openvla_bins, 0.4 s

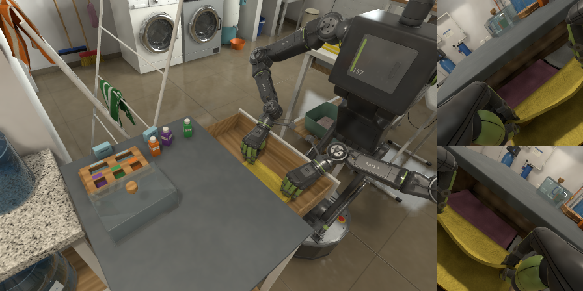R 138 62 985, -15 87 48, -61 30 -73, 0, tips 17 37 125, 21 50 126, 9 52 126, -12 47 122, -28 49 109. L 244 162 892, -34 70 63, 83 -10 56, 0, tips 15 -38 125, 21 -50 125, 2 -47 125, -13 -47 122, -28 -49 109. Base. Camera 1495, 6 -72 -70

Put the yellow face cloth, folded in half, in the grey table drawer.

142 129 144 137 138 119 1 128 128 128 128 128 128 128 128 128 128 128 128 128 128 128 141 129 144 138 138 119 1 128 128 128 128 128 128 128 128 128 128 128 128 128 128 128 128 128 128
